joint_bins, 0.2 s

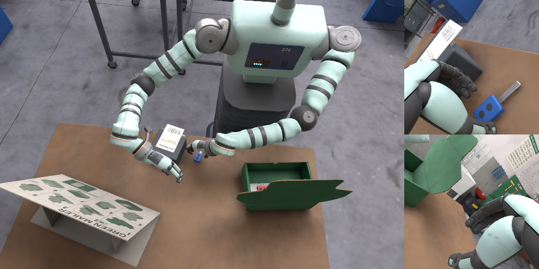R joints 30 55 2 87 129 -86 -29, 528 -329 192, 22 37 -90, 45 79 43, 41, tips 13 13 105, 18 66 105, 3 66 105. L joints 77 -8 -71 54 107 -65 -28, 363 -248 36, -1 0 -100, 36 93 0, 46, tips 13 -10 105, 17 -68 105, 3 -69 105. Torso joints 251. Base. Camera 867 -256 1023, -52 1 -86, -5 100 4

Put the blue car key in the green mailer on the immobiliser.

128 128 128 128 128 128 128 129 128 128 128 128 128 128 128 128 128 130 126 115 119 138 141 116 82 128 125 128 128 133 128 128 133 128 128 128 128 128
